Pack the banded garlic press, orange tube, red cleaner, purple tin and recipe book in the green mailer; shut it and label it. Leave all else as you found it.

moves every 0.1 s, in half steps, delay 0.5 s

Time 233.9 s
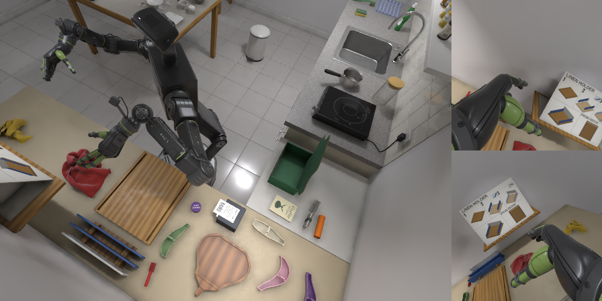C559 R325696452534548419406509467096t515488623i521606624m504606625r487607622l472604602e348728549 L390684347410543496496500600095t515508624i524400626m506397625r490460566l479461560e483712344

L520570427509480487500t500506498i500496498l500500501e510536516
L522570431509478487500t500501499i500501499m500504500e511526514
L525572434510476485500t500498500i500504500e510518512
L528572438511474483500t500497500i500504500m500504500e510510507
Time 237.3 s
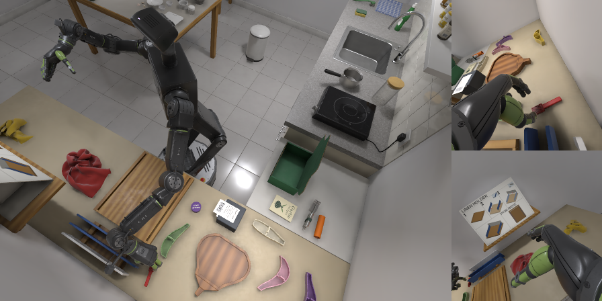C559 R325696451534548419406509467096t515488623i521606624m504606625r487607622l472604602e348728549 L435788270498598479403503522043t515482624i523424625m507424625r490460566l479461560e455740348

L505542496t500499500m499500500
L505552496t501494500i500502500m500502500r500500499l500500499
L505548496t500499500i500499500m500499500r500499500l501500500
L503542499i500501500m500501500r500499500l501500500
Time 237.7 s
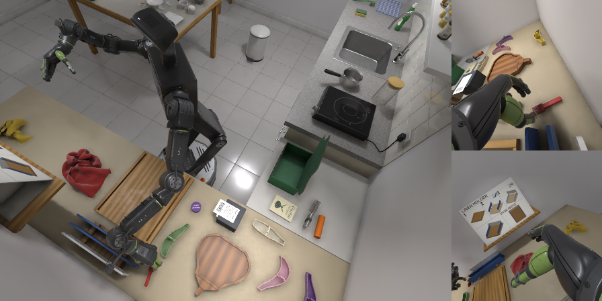C559 R325696451534548419406509467096t515488623i521606624m504606625r487607622l472604602e348728549 L435788270498598479403503522043t515482624i523424625m507424625r490460566l479461560e456740348

L504534502r500500501
L501530503
L501526503t500494500i500505500m500505500
L501514503t500488500i500511500m500511500
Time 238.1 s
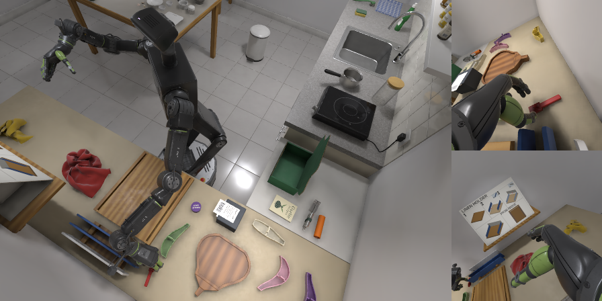C559 R325696451534548419406509467096t515488623i521606624m504606625r487607622l472604602e348728549 L435797268498598479402503522040t515480624i523425625m506425625r490460566l479461559e451741350

L503504504i500511500m500511500
L500506504t500489500i500511500m500511500
Lt500494498i500502499m500502499r500500499
Lt502480493i499508497m500508497r500500497l500500498
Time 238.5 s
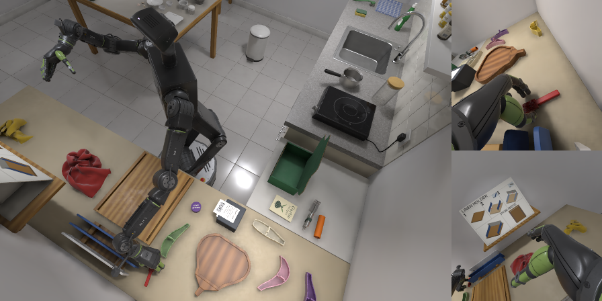C559 R325696451534548419406509467096t515488623i521606624m504606625r487607622l472604602e348728549 L436804268498598479403503522041t515481624i523425625m506425625r490460566l479461560e447742350

Lt504467485i498514494m499514493l500500497
L501506503t504465484i498517494m499516493r500500497
L501504503500500500500t504466484i497519493m499518493r500500497l501500497
L500504504r500500497
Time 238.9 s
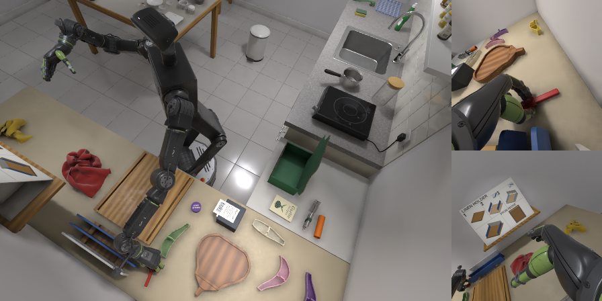C559 R325696452534548419406509467096t515488623i521606624m504606625r487607622l472604602e348728549 L436806268499598479402504522021t515472625i523436625m506435625r490460567l479461560e445741350

Lr500500497l501499498
L501498503r500500497l500500498
L501492503
L501492503r500499497l500500498
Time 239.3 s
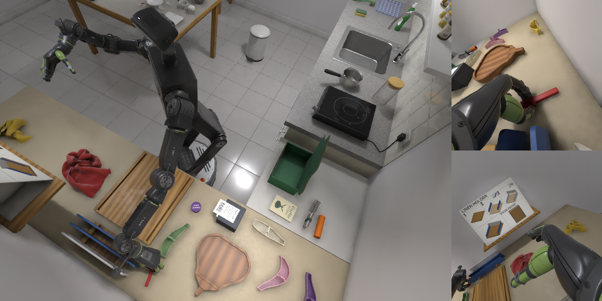C559 R325696451534548419406509467096t515488623i521606624m504606625r487607622l472604602e348728549 L436806268499598479402504522018t515468623i524436625m506435624r490460563l479461557e445741351

L503486504t502473489i499516495m499514494l500499498
L503462504t502477491i499513496m499512495
L500434504r499499498l500499499
L493414514500510500500t502476491l500499499
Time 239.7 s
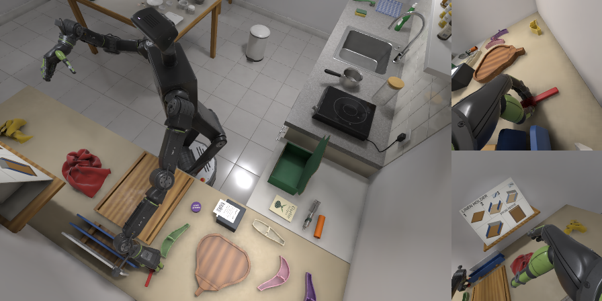C559 R325696451534548419406509467096t515488623i521606624m504606625r487607622l472604602e348728549 L436806268499598479403504522018t516468624i523436625m507435624r490460560l479460554e445741351

L482408527500520500500t503472489i498515495m499514494r499499499e571492489
L474416538500528500500t503469486i498517494m499516493r500498499l500499499e569490493
L467430546502534501500t504466484i498519493m499517492
L464440549502538501500
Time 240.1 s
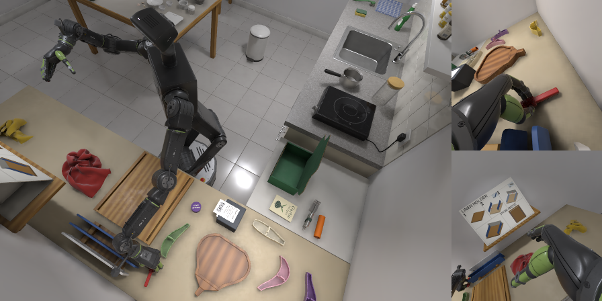C559 R325696451534548419406509467096t515488623i521606624m504606625r487607622l472604602e348728549 L436801268499598479403504522018t515469624i524436625m507435625r491459557l479460552e450741350

L463446550500538500500i497518493
L463452550500538500500
L464456549502538501500
L464460549502538501500
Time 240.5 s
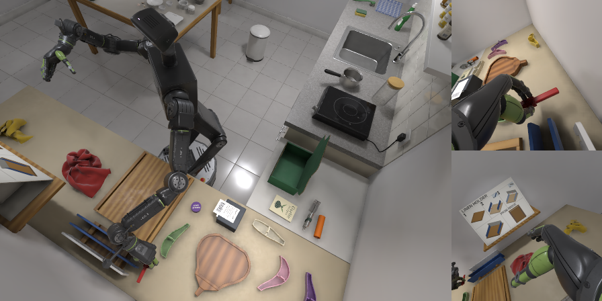C559 R325696451534548419406509467096t515488623i521606624m504606625r487607622l472604602e348728549 L432785273497598479406504534018t515469624i524436625m507436625r490458556l478459551e462740348

L464466549500538500500e526482498
L464472549500538500500t503469486i498516494m498516493e522482498
L464476549499538502500t503474490i498513496m498513495e519486498
L464482549501538503500t502476491m498512495e516490499
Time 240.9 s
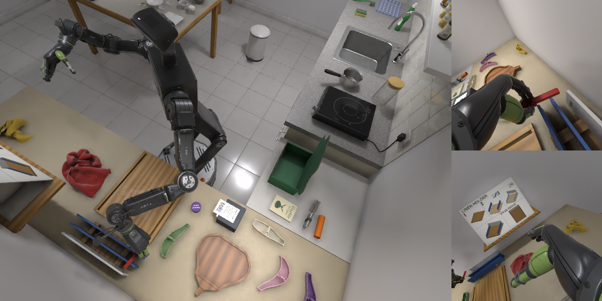C559 R325696451534548419406509467096t515488623i521606624m504606625r487607622l472604602e348728549 L423774283491598481419504559018t515469624i524436625m507436624r490457556l478458550e472738348

L464486549502538501500e512492499
L462490548500536500500t503472489i498515495m499514494e509494500
L462496548500536500500t503476491i498513495m500512495
L464502549500538500500
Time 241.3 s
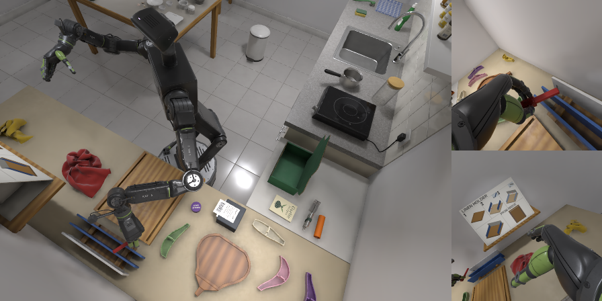C559 R325696451534548419406509467096t515488623i521606624m504606625r487607622l472604602e348728549 L414766295486598485442504581018t515469624i524436625m507436625r490457556l478458550e478734348

L464506547500536500500
L472504537499530502500
L481504528501522503500t502476491
L489500517500512500500
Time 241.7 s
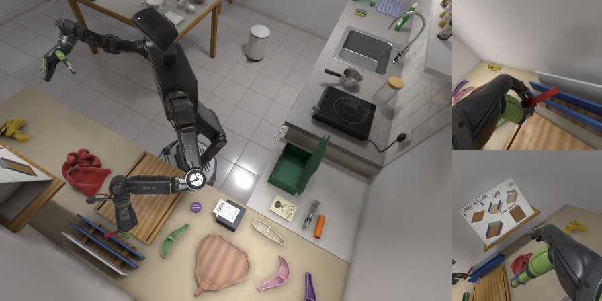C559 R325696451534548419406509467096t515488623i521606624m504606625r487607622l472604602e348728549 L406765305482598489466504594018t515469624i524436625m506436625r490457556l478458550e481732348

L496498507500504500500
L501498503i499513496
hold
hold
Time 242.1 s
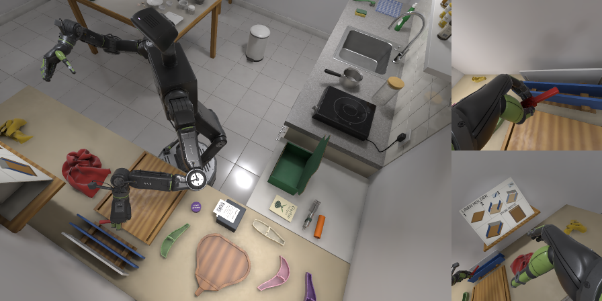C559 R325696451534548419406509467096t515488623i521606624m504606625r487607622l472604602e348728549 L399766313480598494488504599018t516469624i523436625m506436625r490457556l478458550e482733348

hold
B500500501
B500500506
B499501513
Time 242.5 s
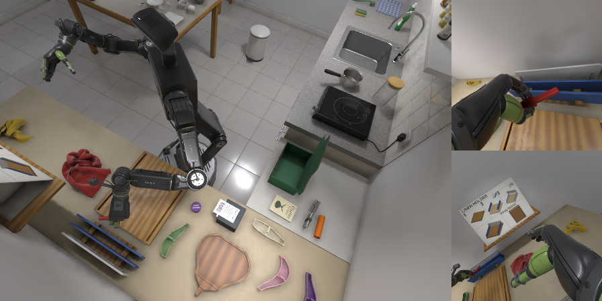C559 R325696451534548419406509467096t515488623i521606624m504606625r487607622l472604602e348728549 L398767315480598495493504600018t516469624i524436625m506436625r490457556l478458550e482733348

B498502520
B498502527
B498502534
B497502540
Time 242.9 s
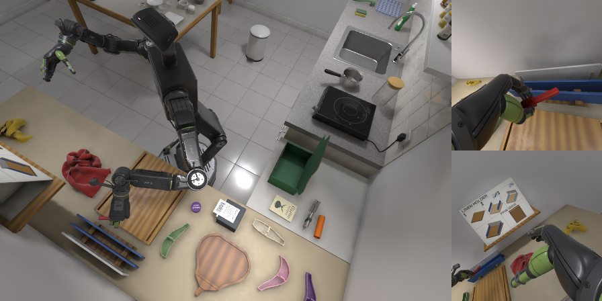C559 R325696451534548419406509466096t515488623i521606624m504606625r487607622l472604602e348728549 L398767315480598495493504600018t516469624i524436625m507436625r490457556l478458550e482733348

B497503546
B496503552
B496503557
B495504562
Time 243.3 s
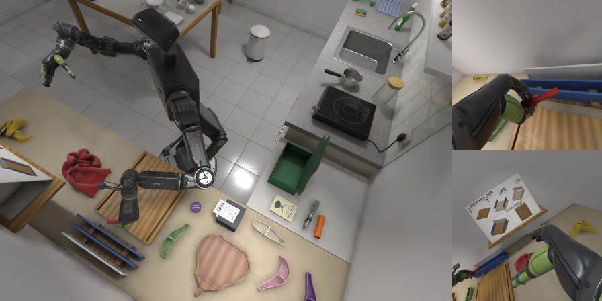C559 R328696442539548421409509460096t515488623i521606624m504606625r487607622l472604602e345728543 L410767312480598494486504599018t516469624i524436625m507436625r490457556l478458550e490733350

B495504567
B495504571
B495504575
B494505578
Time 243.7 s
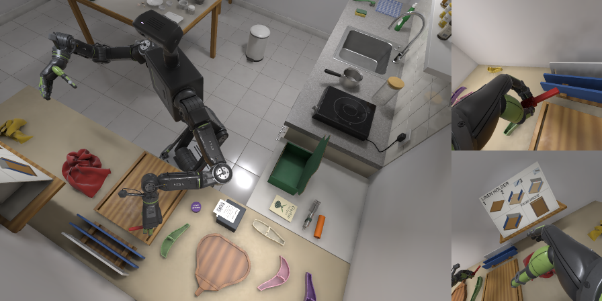C559 R337696422552548429417509446096t515488623i521606624m504606625r487607622l472604602e336728522 L439767307481598491470504595018t516469624i524436625m507436625r490457556l478458550e513733359

B494505580
B494505583
B494505584
B494505585
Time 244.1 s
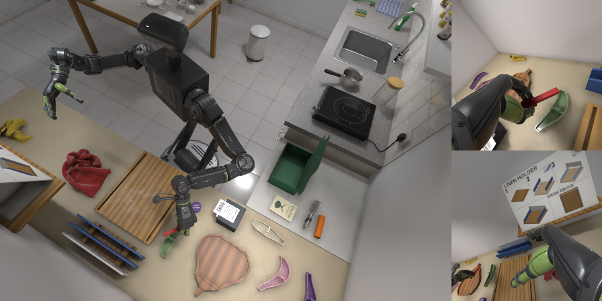C559 R353696399565548441430509429096t515488623i521606624m504606625r487607622l472604602e331728497 L477767308484598487451504587018t516469624i524436625m507436625r490457556l478458550e539733374

B494505586
B494505586
B493505585
B493505583
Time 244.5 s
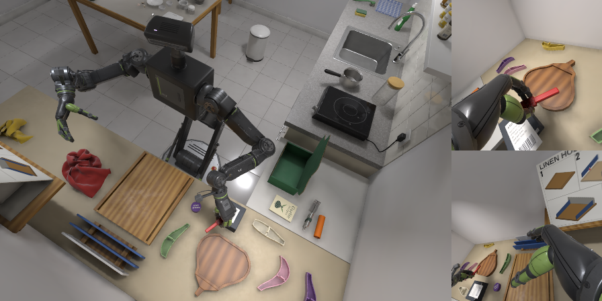C559 R378696377578548459449509414096t515488623i521606624m504606625r487607622l472604602e333728467 L520767319487598483431503572018t516469624i524436625m507436625r490457556l478458550e564733398

B494505582
B495505579
B495505576
B495504572
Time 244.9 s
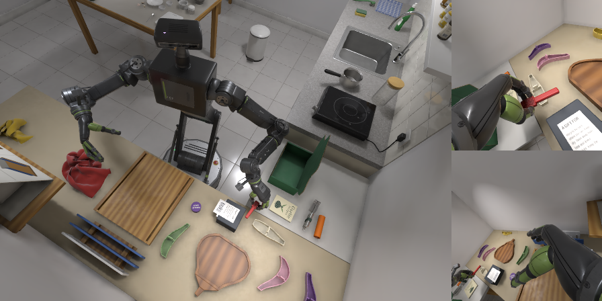C559 R408696361586548480473509404096t515488623i521606624m504606625r487607622l472604602e342728437 L561767341492598481415503553018t516469624i524436625m507436625r490457556l478458550e583733429

B495504568
B495504564
B495504560
B496503555
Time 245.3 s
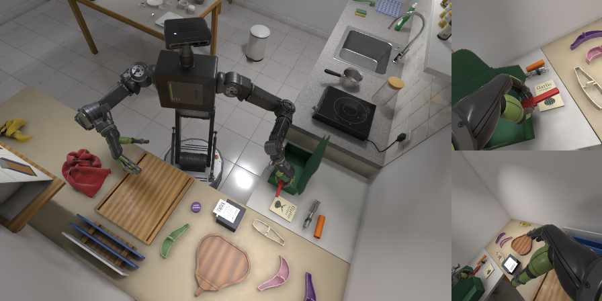C559 R439696354588548501496509400096t515488623i521606624m504606625r487607622l472604602e357728411 L593767371497598479405503531018t516469624i524436625m507436625r490457556l478458550e593733462

B497503548
B497502542
B497502536
B498502530
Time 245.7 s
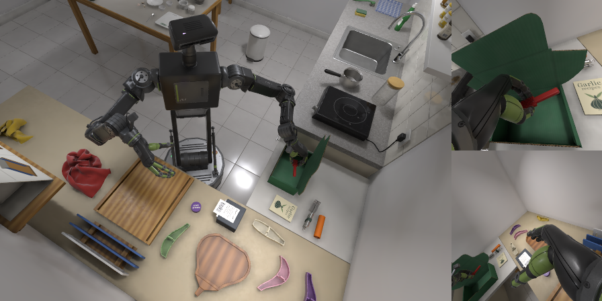C559 R462696354586548516514509401096t515488623i521606624m504606625r487607622l472604602e369728398 L610767397500598479401503514018t516469624i524436625m507436625r490457556l478458550e595733483

B499502523
B499501516
B499500509
hold
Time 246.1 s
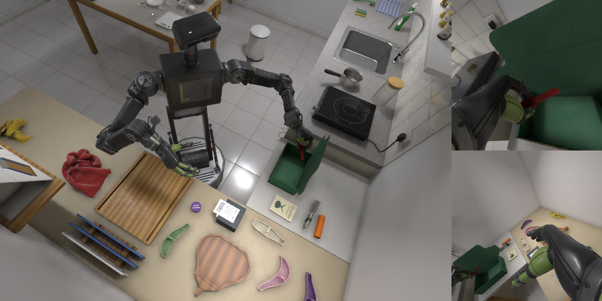C559 R482696356583548529528509405096t515488623i521606624m504606625r487607622l472604602e386728384 L622767422504598479400503499018t516469624i524436625m507436625r490457556l478458550e593733508

hold
hold
hold
hold
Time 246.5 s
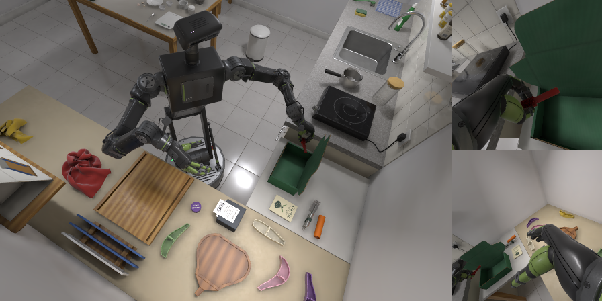C559 R489696358581548534533509406096t515488623i521606624m504606625r487607622l472604602e392728381 L626767431505598479400503493018t516469624i524436625m507436625r490457556l478458550e592733515

L491506475500510500500
L482518448500522500500
L477526427500530500500
L475528417500534500500t502474490i497514495m499513494
L475528413498536499500t503471488i497516494m499515494
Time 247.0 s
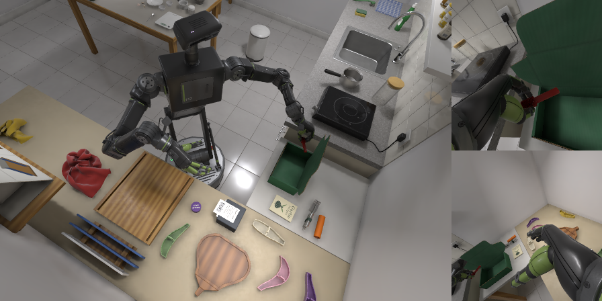C559 R489696358581548534533509406096t515488623i521606624m504606625r487607622l472604602e392728381 L625767431505598480400504493018t516469624i524436625m507436625r490457556l478458550e592733515

L474530415498536499500t504467486i497518493m499516493
L473530416498536499500t504466484i498519492m499517492
L474528419498534499500
L479522433498528499500i498519493
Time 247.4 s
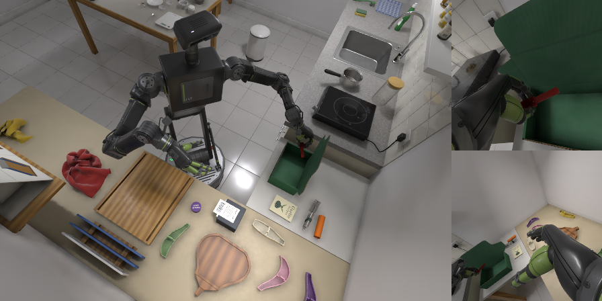C559 R489696358581548533533509406096t515488623i521606624m504606625r487607622l472604602e392728381 L622771419501598479401503510018t516469624i524436625m506436625r490457556l478458550e591740505

L485516451498520499500
L492508476498510499500
L497502494t503469486i497517493m500515493
Lt502476491i497513495m500511495
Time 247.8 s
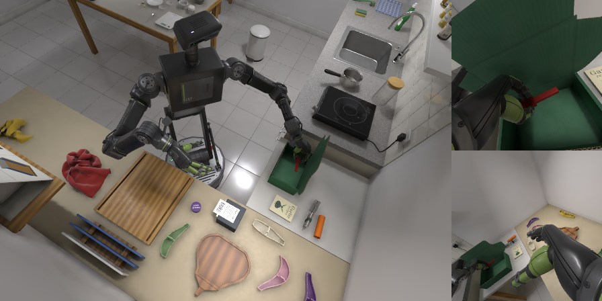C559 R489696358581548533533509406096t515488623i521606624m504606625r487607622l472604602e392728381 L617777402496598480406503533018t516469624i523436625m506436624r490457556l478458550e589745496

hold
Li498513496
hold
hold
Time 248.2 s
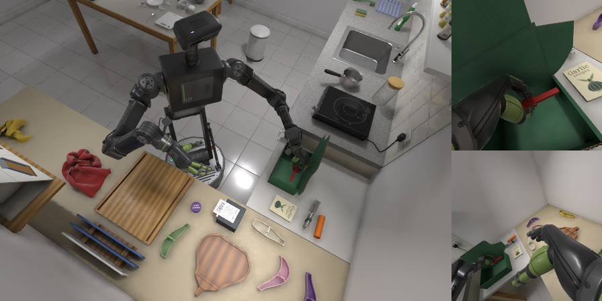C559 R489696358581548533533509406096t515488623i521606624m504606625r487607622l472604602e392728381 L614782391493598480412503547018t516469624i524437625m506436624r490457556l478458550e587748488

L501498503
hold
hold
hold
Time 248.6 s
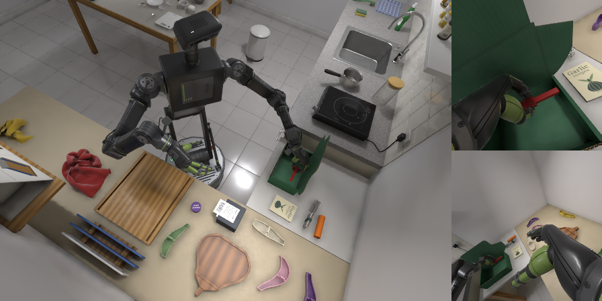C559 R489696358581548533533509406096t515488623i521606624m504606625r487607622l472604602e392728381 L614782391493598480412504547018t515470624i524437625m507436624r490457556l478458550e587748488

L496524500500502500500
L493550496
L494568499t503474490i497514495m499512495
L497570501t502476491i498513495m499511495
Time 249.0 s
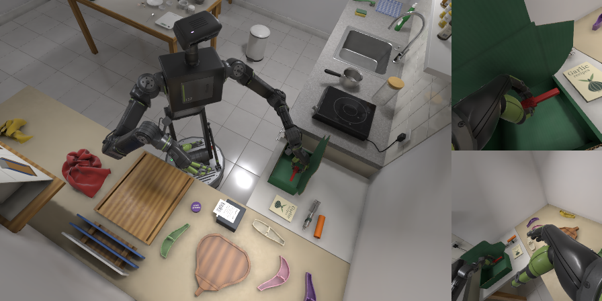C559 R489696358581548534533509406096t515488623i521606624m504606625r487607622l472604602e392728381 L615782391493598480412504547018t515470624i524437625m507436624r490457556l478458550e587748488

L496566503
L497556501
L499542502
L499528502t502481494i498510497m499508497
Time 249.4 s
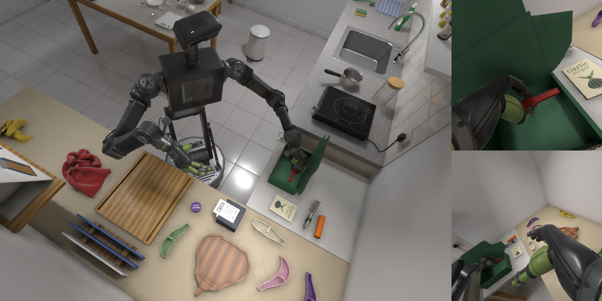C559 R489696358581548533533509406096t515488623i521606624m504606625r487607622l472604602e392728381 L614789390493598480412503548018t515470624i524437625m507436624r490457556l478458550e585752488

L499512502t501494498i499503499m500503499
Lt500501500i500499500m500499500
Lt500503500i501497500m500497500
Lt500503500i500496500m500496500
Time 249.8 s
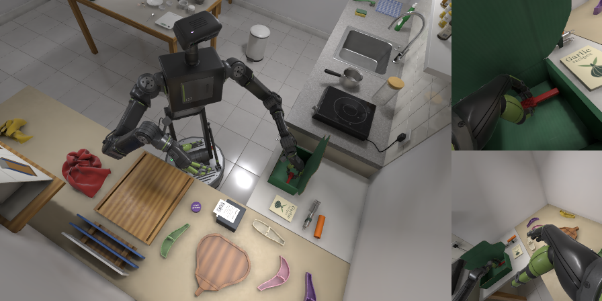C559 R489696358581548533533509406096t515488623i521606624m504606625r487607622l472604602e392728381 L614803390493598480412503548018t515470624i524437625m506436624r490457556l478458550e582756488

Li500497500
Lt500502500i500499500m500499500
L497492501m500501500
L497464501i500501500e513484500
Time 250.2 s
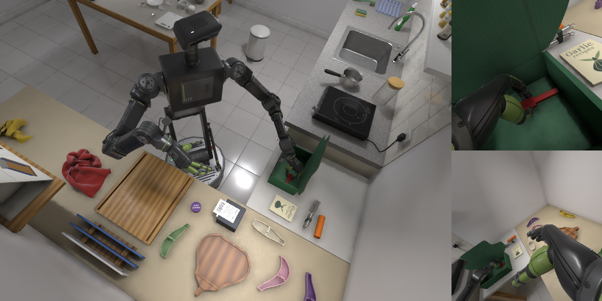C559 R489696358581548534533509406096t515488623i521606624m504606625r487607622l472604602e392728381 L614806390493598480412503548020t515471624i524436625m506435624r490457556l478458550e581757488

L499432502t500502500i500499500m500500501r500501502l500501501
L499406502m500499500r500502506l501502505
L491398500t500503500i500497500m500497500r500502505l500502504
L462414487498506504500m500497500r500503505l501501506
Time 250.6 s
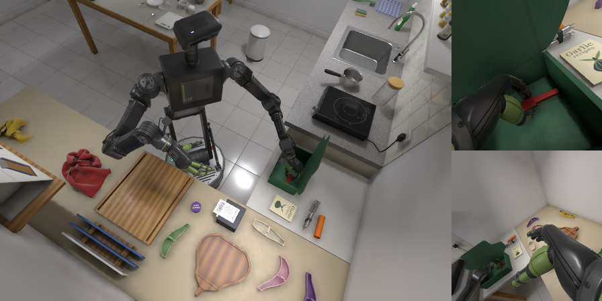C559 R489696358581548534533509406096t515488623i521606624m504606625r487607622l472604602e392728381 L614805390493598480412503548027t515474624i524432625m506432624r490457556l478458550e581756488

L427446476495510504500t500503501i500496501m500496501r500502504
L407478467495512506500l501500504
L397498465493514505500t500503500i500496500m500496500r500500502l500500502
L393506463492516507500e478524473
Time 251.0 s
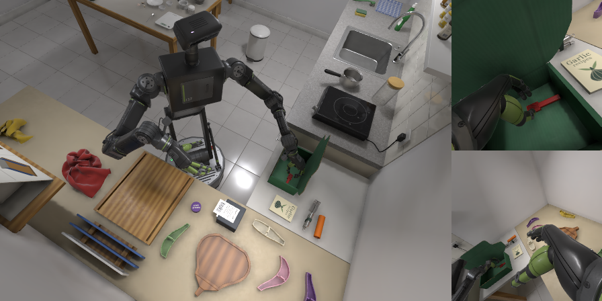C559 R489696358581548534533509406096t515488623i521606624m504606625r487607622l472604602e392728381 L614791390493598480412504548029t515476624i524432625m506432625r490459559l478460553e586751488

L394504461492516507500t500503500i500496500m500496500r500499501
L395498459492518507500t500503500r500499501l500500501
L395496459493518505500t500504500i500496500m500496500r500499501
L395494459493520505500
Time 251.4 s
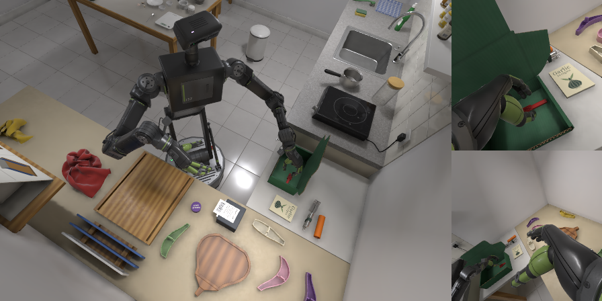C559 R489696358581548534533509406096t515488623i521606624m504606625r487607622l472604602e392728381 L598781385488597477416502554036t515479625i524428626m506428625r490461564l479461558e583753484

L395494459490520506500t500504500i500497500m500497500
L395492459490522506500m500498500e468514458
L397492460491522504500t500504500i500497500m500497500e468510457
L398492458491522504500m500497500
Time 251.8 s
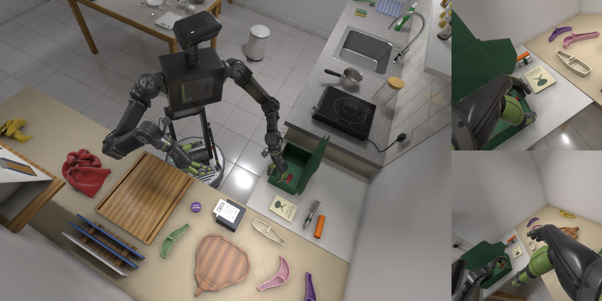C559 R489696358581548534533509406096t515488623i521606624m504606625r487607622l472604602e392728381 L578782377482595474422502562043t515482624i524424625m506424625r490460565l478461559e579757479

L397494460493524505500t500504500i500496500m500496500
L397496460493524505500
L396500462491524504500t500504500i500496500m500496500
L396502462491526504500
